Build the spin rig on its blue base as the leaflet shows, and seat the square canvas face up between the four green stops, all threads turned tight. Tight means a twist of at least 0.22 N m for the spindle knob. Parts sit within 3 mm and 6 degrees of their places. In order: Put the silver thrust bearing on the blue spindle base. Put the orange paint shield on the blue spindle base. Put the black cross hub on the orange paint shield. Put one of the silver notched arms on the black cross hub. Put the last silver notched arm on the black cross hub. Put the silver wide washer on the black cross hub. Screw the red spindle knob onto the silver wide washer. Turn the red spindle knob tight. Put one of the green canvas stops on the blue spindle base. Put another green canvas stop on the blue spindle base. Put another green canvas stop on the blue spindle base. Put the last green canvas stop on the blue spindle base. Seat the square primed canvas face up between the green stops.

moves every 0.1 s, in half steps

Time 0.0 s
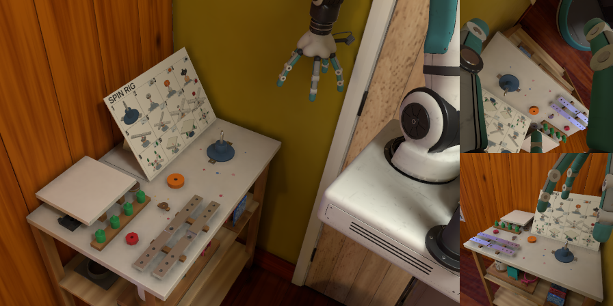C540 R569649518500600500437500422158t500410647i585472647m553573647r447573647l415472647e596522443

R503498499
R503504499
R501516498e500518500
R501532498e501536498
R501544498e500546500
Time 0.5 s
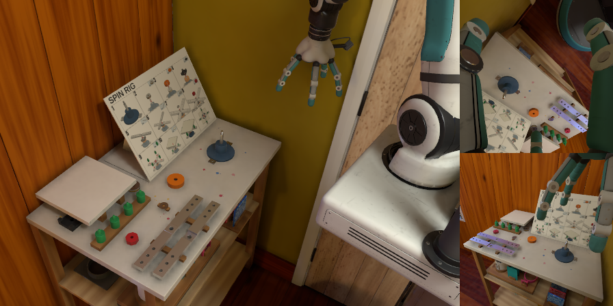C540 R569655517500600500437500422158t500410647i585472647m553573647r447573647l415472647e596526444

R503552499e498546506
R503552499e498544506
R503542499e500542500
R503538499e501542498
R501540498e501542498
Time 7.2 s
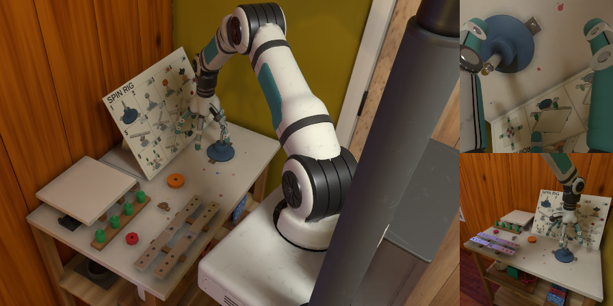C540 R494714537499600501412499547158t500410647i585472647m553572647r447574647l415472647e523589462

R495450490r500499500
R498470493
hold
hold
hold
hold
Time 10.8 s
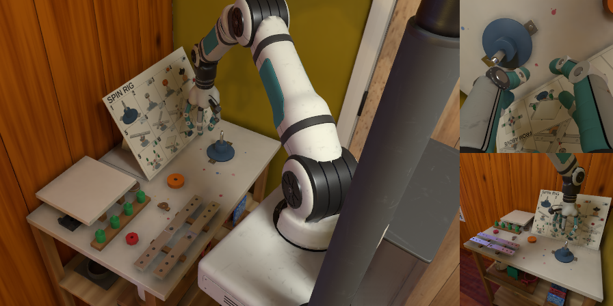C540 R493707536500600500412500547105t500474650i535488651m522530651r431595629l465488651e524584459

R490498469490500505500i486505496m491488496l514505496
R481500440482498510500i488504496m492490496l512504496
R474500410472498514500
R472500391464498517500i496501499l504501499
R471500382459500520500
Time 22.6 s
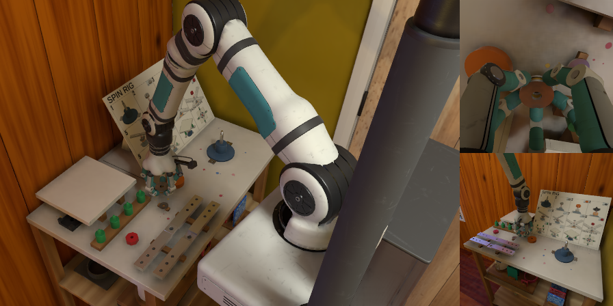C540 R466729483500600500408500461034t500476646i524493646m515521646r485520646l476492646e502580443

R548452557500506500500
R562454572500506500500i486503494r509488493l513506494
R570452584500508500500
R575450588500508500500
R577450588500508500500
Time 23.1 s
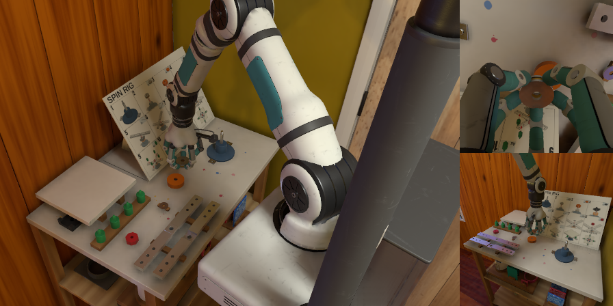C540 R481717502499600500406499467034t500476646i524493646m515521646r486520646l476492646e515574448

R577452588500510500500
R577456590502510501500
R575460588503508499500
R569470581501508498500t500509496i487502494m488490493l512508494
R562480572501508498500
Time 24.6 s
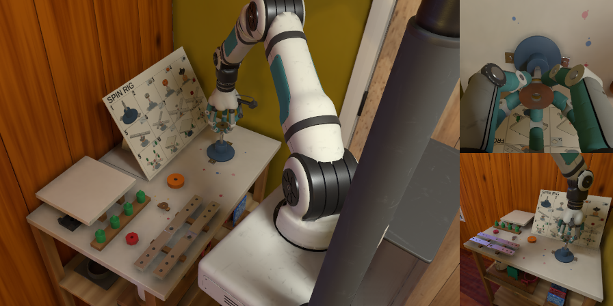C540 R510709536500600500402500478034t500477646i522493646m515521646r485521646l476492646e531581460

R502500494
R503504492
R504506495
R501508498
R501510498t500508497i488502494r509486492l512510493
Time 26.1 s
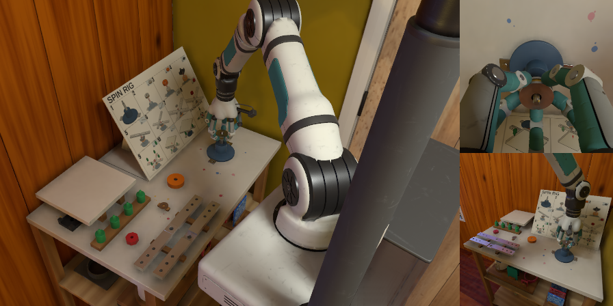C540 R510717536500600500402500478034t500477646i522493646m515521646r485521646l476492646e531586463

R501508498
R501508498
R501508498
R501508498
R501508498t500507497i490502495r510485491
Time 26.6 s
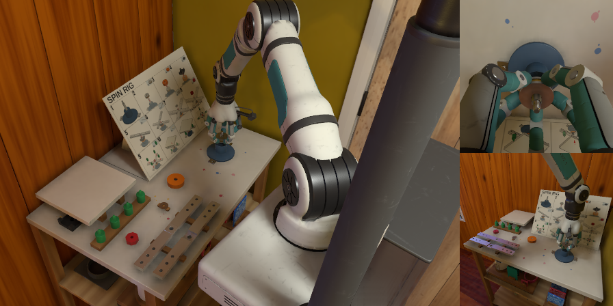C540 R510720536500600500402500478034t500477646i522493646m515521646r485521646l476492646e531588464

R501508498
R501508498
R501510496
R501510496
R501510498
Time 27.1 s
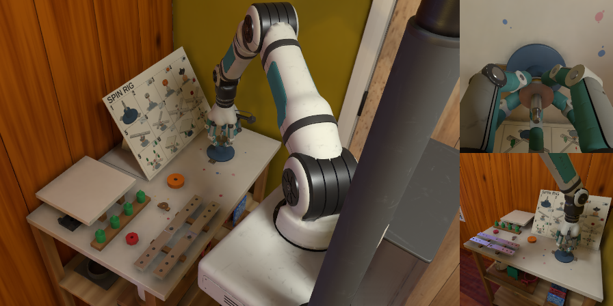C540 R510724536500600500402500478034t500477646i522493646m515521646r485521646l476492646e530590465

R503506499
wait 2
Rt500505498i493502497m491493496r508488494l510507495
Rt500502499i498501499m497498498r503496498l503503498
Rt500499500i500499500m500501500r500501500l499500500
Ri500499500
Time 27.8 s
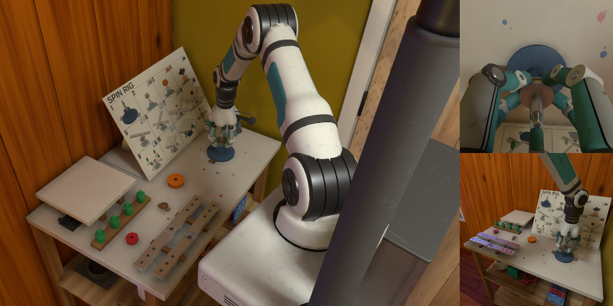C540 R510724536500600500402500478036t500476646i523493646m515522646r484522647l475492646e530591465

Rt500499500i501499500m500500499r500500499
Rt500499500l499500500
Rt500497500i503499500m501502500r498501500l497499500
Rt500492500i506498500m504505500r496505500l493498500
Rt500491500i508497500m506508500r494507500l493498500
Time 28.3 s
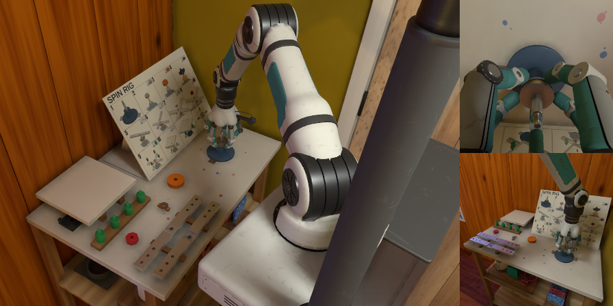C540 R510724536500600500402500478046t500470646i528491646m518526646r481526647l470491646e530591465

Rm504505500r497505500
Rm501501500r499501500l498499500
hold
hold
hold
R499468497t500496500i504499500m503503500r498503500l496499500
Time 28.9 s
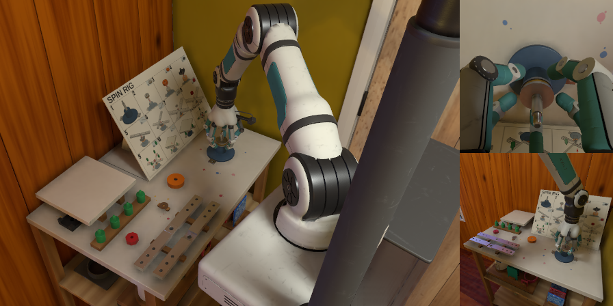C540 R510724536500600500402500478054t500465646i533489646m520528646r479528646l467489646e530591465

R499438496t500493500i507498500m505506500r496506500l493498500
R493420489501500498500
R484424478
R469438466
R460456452
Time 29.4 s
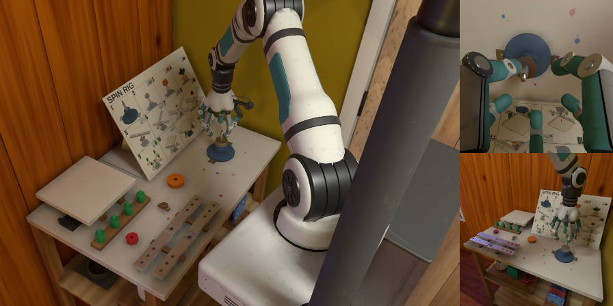C540 R505706530501600500402501478068t500459646i539487646m525534646r475534647l460487646e530578458

R442480435498502499500
R428498420
R421522411
R421538411499502502500
R423548412
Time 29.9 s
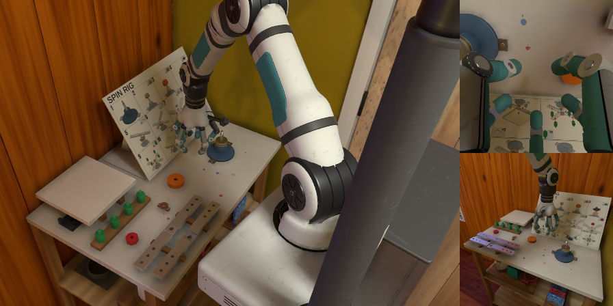C540 R486711509501600500402501480068t500458646i540487646m525534646r475534647l460487647e520572449

R429546418
R441540433500502500500
R456534449
R475532468
R490530486
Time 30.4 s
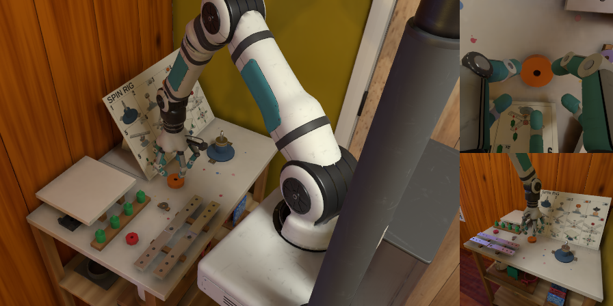C540 R474721495501600500402501481068t500458646i540487646m525534646r475534647l460487646e509576446

R499518497
hold
hold
R503498499
R503502499
R502518501501500503500
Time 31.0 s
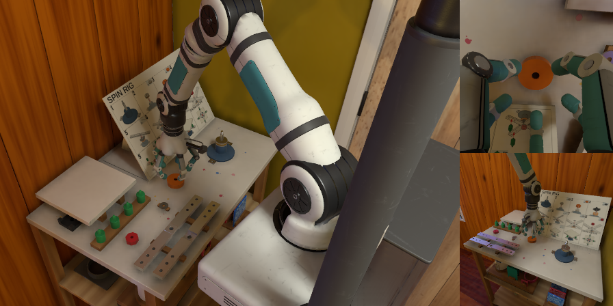C540 R474723495501600500402501481068t500458646i540487646m525534646r475534647l460487646e509578447

R504534501
R504542501
R502540501
R503534499
R503528499
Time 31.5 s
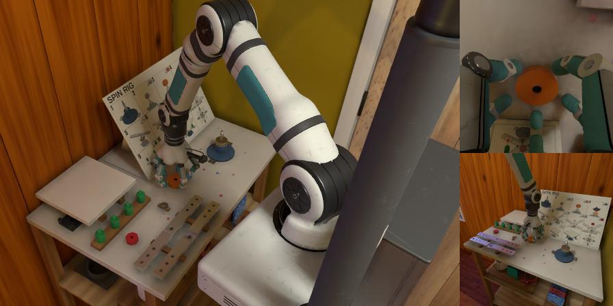C540 R474733495500600500402500481068t500458646i540487646m525534646r475534647l460487647e507585450

R501516498
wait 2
R503500499
Rt500501500m499500500r501499500l501500500
Rt500504500i496501500m498497500r503496500l504501500
hold
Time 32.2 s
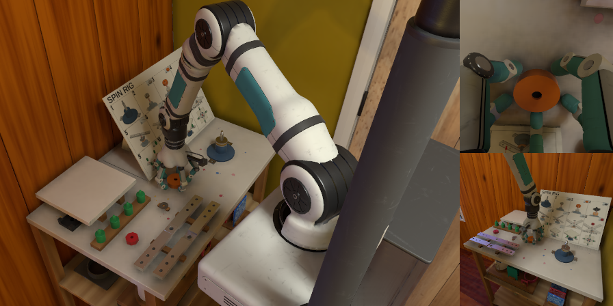C540 R474735495500600500402500481064t500461646i538488646m524533646r477532646l462487646e506586451

Rt500504500m498497500l504501500
Rt500504500i497501500m498497500r502496500l504501500
Rt500504500i497501500m498497500r502496500l504501500
Rt500504500i497501500m498497500r502497500l504501500
Rt500504500i497501500m498497500r503497500l504502500
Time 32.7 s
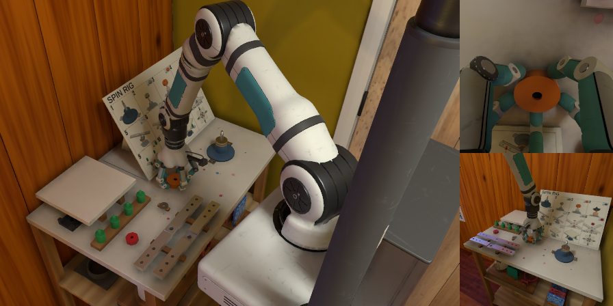C540 R474735495500600500402500481054t500466647i534489646m521529646r479528647l468489646e506586451

Rt500499500i497501500m498497500r500501500l504502500
Rt500499500i501500500m500501500l504502500
Rt500504499i496501499m497496499r503496499l504501499
Rt500509497i490503496m494491496r507490496l510503496
Rt500512496i485505494m490487494r510486494l515505494
hold
Rl514505494
Ri486504495
hold
R501496498
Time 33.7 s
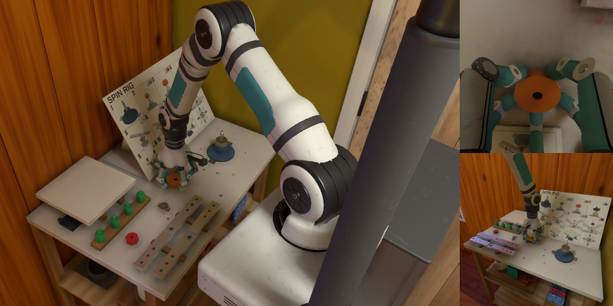C540 R474735495500600500402500481050t500468646i533490646m520528646r481526646l470490646e506586451

R502480501
R505462504
R517450517499502502500
R531450532499504502500
R547448553500506500500
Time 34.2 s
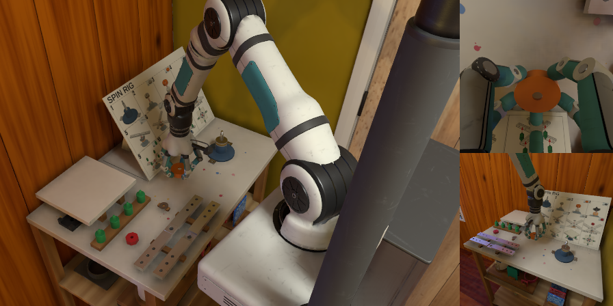C540 R478725500499600500401499483050t500468646i533490646m520528646r481527646l470490646e510580450

R559444567500508500500
R567442574500510500500
R571442576500512500500
R572444578501510498500
R572448578501510498500
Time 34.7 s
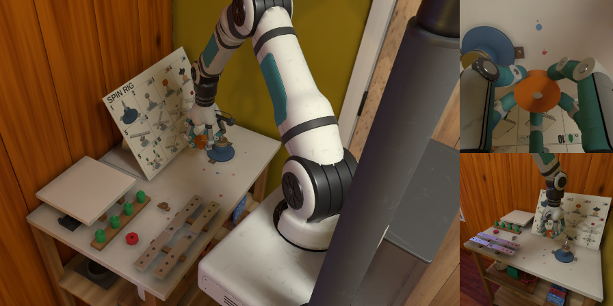C540 R496710521499600500400499492050t500468646i533490646m520528646r481527646l470490646e523576453

R568460572500510500500
R560474563500508500500
R547488553501506498500
R535498540501506498500
R522510522
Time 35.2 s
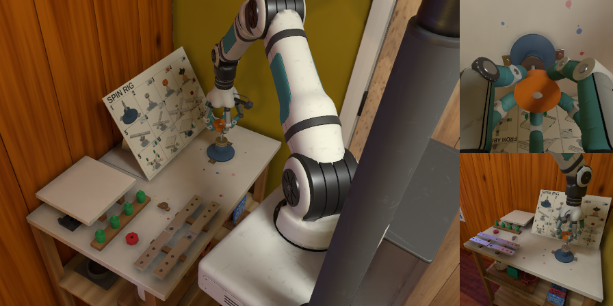C540 R509706536500600500400500499050t500468646i533490646m520528646r481527646l470490646e531579459

R512518508502502501500
R504514499
hold
R499498497
hold
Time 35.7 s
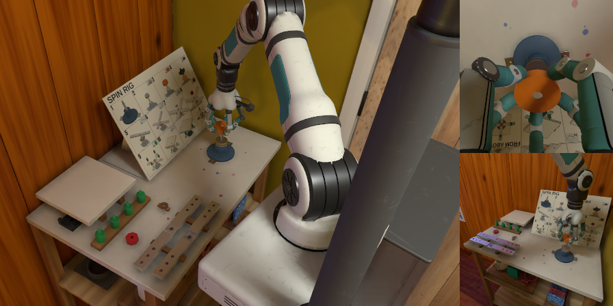C540 R510709536499600500400499499050t500468646i533490646m520528646r481527646l470490646e532581460

hold
R501500496499500497500
R503504497498500495500
R501508498
R501508498m492488495l513505495
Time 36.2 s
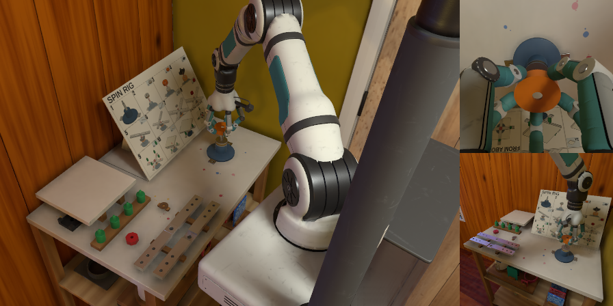C540 R510710536502600499400502499050t500468646i533490646m520528646r481527646l470490646e531582461

R501508498
R501508498
R501510498
R501510498
R501510496
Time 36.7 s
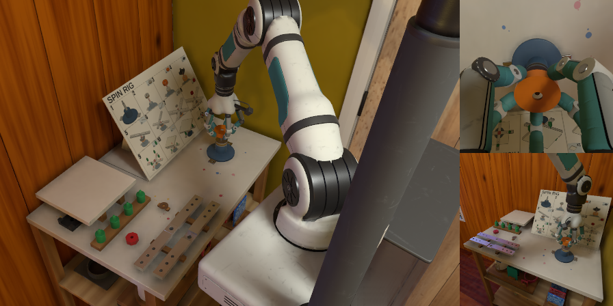C540 R510713536502600499400502499050t500468646i533490646m520527646r481527646l470490646e530584462

R501510496
R501510498
R501508498
R501508498
R501510498
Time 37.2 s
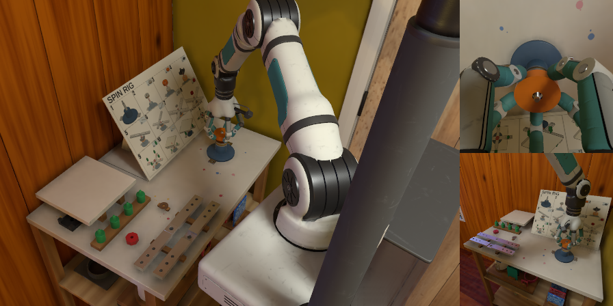C540 R510716536502600499400502499050t500468646i533490646m520527646r481527646l470490646e530586463

R501510498
R501510498
R501510498
R503510499
R501508496
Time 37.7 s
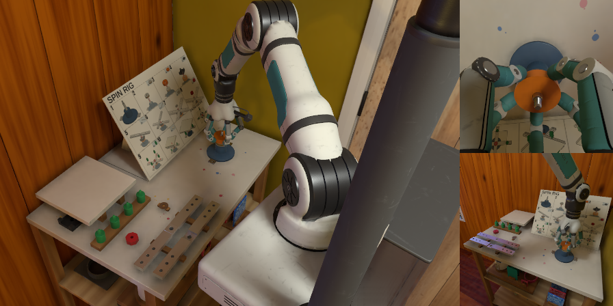C540 R510719536502600499400502499050t500468646i533490646m520528646r481527646l470490646e530588464

R501508496
R501510496
R501512498
R501510498
R501508498
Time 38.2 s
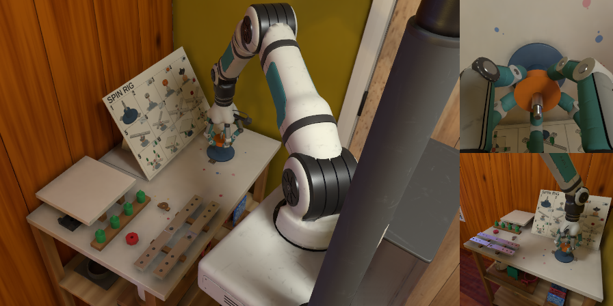C540 R510723536502600499400502499050t500468646i533490646m520528646r481527646l470490646e530590465

R501504498
Ri486503495r510488494l513503495
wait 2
Rt500506497i492502497m495493497r506493496l508502497
Rt500501500i499501500m499499500r501499500l501501500
Rt500499500i501500500m500501500r499500500l499500500
Rr500501500
Rt500499500m500501500r500501500l499500500
Ri501500500m501500500r500501500l499500500
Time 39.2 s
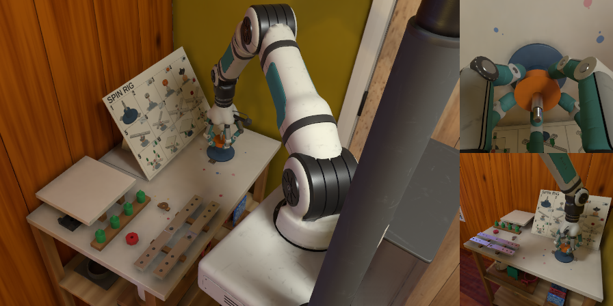C540 R510723536502600499400502499054t500466646i534489646m521529646r480529646l468490647e530591465

Rt500496500i504498500m503503500r498503500l496499500
Rt500493500i507497500m504506500r496505500l493497500
Ri506498500m503505500
Rt500496500i503499500m501502500
hold
Ri499500500l499500500
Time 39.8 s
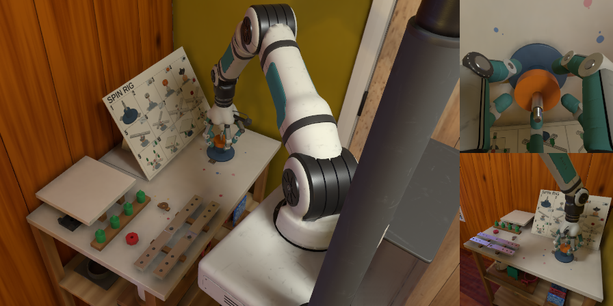C540 R510723536502600499400502499068t500458647i540487646m525534646r476534647l460487647e530591465

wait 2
Rt500479500m508511501l488496501
Rt500477501m509512502l486496502
Rt500477500m509512501l486495501
Rt500481498m509512500l486495500
Rt500484498m509512499l486495499
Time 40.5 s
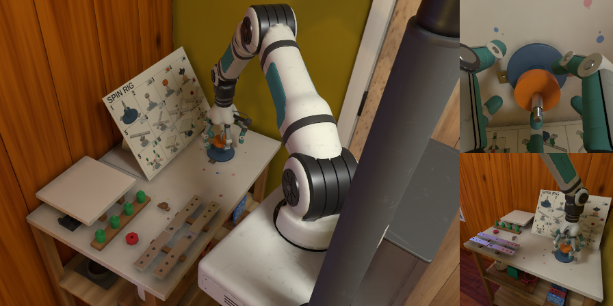C540 R510723536502600499400502499097t500431647i540487646m535547648r476534647l445482648e530591465

Rt500488499m509512499l486496499
Rt500492500m509512498l485496498
Rt500493499m509512497l486496497
Rt500493499m508511497l486495497
Rt500493499m506509498l490496498
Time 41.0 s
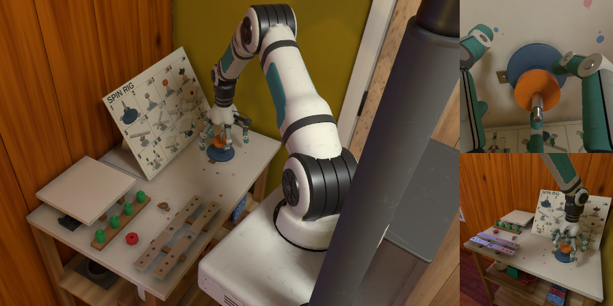C540 R510723536502600499400502499123t500415645i540487646m548566645r476534647l423475645e530591465

Rt500494499m504506498l492497498
Rt500494499m504505499l493498499
R501494496t500493499m503505499l494498499
R503470497t500493498m503504499l495498499
R501442496t500492497m503504499l494498498
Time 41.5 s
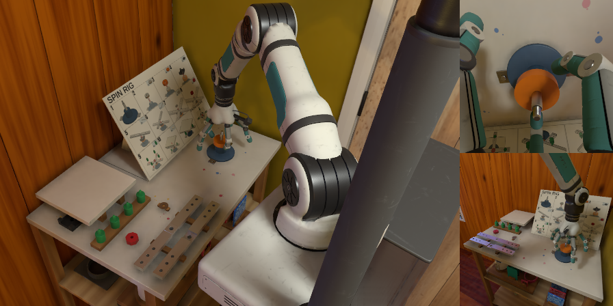C540 R510721536502600499400502499138t500404643i540487646m554575643r476534647l412471643e530589464

R494430492t500492496m503504499l494498498
R483434481503498499500t500493496m503504498l495499498
R468444465505496498500m503504498l495499498
R451452451506494496500t500498499m503504498l496499498
R431462431508492494500
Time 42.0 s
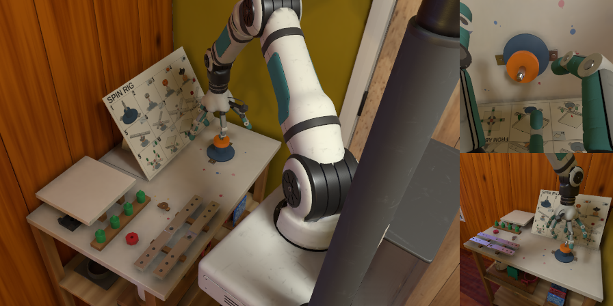C540 R503706530503600503400503497149t500395639i540487646m559581641r476534647l404469641e528576455

R417470416512490491500t500501500
R410476405513488492500t500501501m501501500
R411478403513488492500t500501501
R411482403512488491500t500501501
R411488403512488491500t500501500
